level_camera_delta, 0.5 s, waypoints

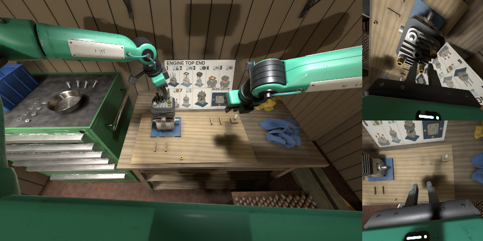R 199 376 368, -5 91 41, 99 0 11, 23. L -71 396 489, 26 96 11, -36 -1 93, 25. Base. Head 2 50. Camera 641, 0 77 64, 100 0 0

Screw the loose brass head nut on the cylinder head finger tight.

R501500500 L512500504488499531500 B500500500
